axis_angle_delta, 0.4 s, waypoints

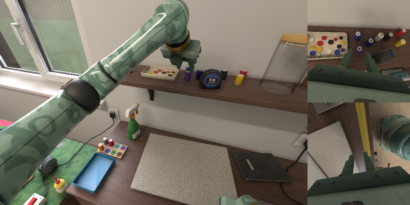R 316 -120 935, 24 1 -97, -97 -1 -24, 29. L 631 70 1298, 65 -17 -74, -25 -97 0, 40. Base. Head 18 34. Camera 125 27 1474, 79 26 -56, 31 -95 0

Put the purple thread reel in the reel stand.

right position: 0.0 0.0 0.0
left position: 2.7 -0.8 -3.3; rotation: 0.10 -0.26 -0.96 0.4
base: 0.0 0.0 0.0
head: -0.1 0.1
